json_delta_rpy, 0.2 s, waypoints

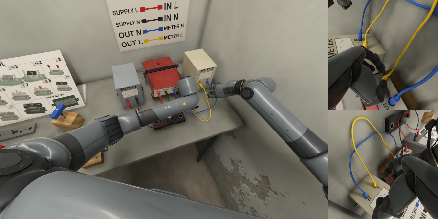R 657 -153 132, 86 12 -51, -32 88 -34, 28, tips 17 16 108, 27 76 109, 6 44 75, -13 40 67. L 668 27 66, 43 56 -70, -62 75 22, 0, tips 18 -34 108, 25 -56 108, 6 -46 63, -14 -43 57. Base. Head 12 55. Camera 119 13 634, 57 12 -82, 21 -98 0

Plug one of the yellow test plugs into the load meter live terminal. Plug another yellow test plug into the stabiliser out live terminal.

{"right": {"position": {"x": 1.5, "y": 1.2, "z": -1.0}, "rotation": {"roll": -0.1, "pitch": 0.1, "yaw": 0.0}, "thumb": {"thumb_x": 0.1, "thumb_y": -0.1, "thumb_z": 0.2}, "index": {"index_x": 0.1, "index_y": 0.4, "index_z": 0.1}, "middle": {"middle_x": 0.0, "middle_y": 0.0, "middle_z": 0.1}, "ring": {"ring_x": -0.1, "ring_y": 0.0, "ring_z": -0.6}}, "left": {"position": {"x": 7.4, "y": 7.7, "z": -1.3}, "rotation": {"roll": 3.3, "pitch": 1.7, "yaw": 0.6}, "thumb": {"thumb_x": 4.2, "thumb_y": -22.0, "thumb_z": -13.2}, "index": {"index_x": -1.0, "index_y": 18.9, "index_z": -13.9}, "middle": {"middle_x": 0.0, "middle_y": 0.0, "middle_z": 0.1}, "ring": {"ring_x": 0.0, "ring_y": 0.0, "ring_z": 0.1}}, "head": {"pan": -0.1, "tilt": 0.0}}
